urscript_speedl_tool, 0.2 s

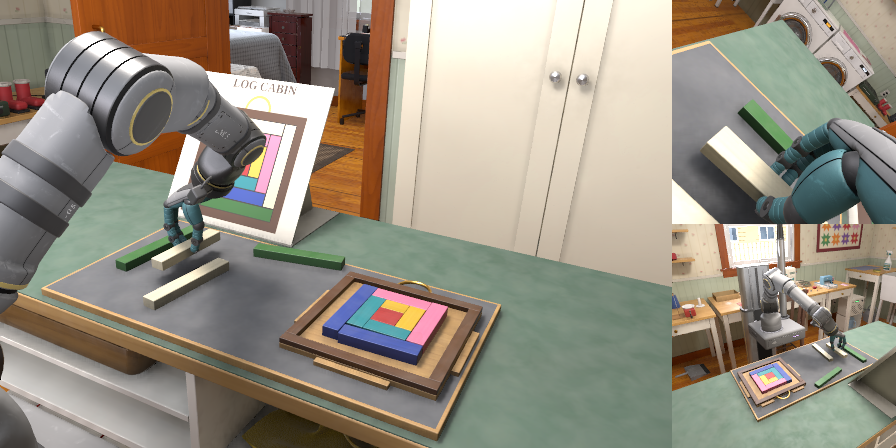R -226 412 860, 0 100 0, -84 0 54, 20, tips 12 22 104, 18 53 106, 3 55 105. Base. Camera 466, 1 39 92, 100 -4 0

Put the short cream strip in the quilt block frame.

speedl(in_tool([-0.078, -0.202, -0.042, 0.01, 0.02, 0.95]), a=5)
rq_move(240)
set_thumb([0.000, 0.000, 0.000])
set_index([0.000, 0.000, 0.000])
set_middle([0.000, 0.000, 0.000])
set_base([0.000, 0.000, 0.00])
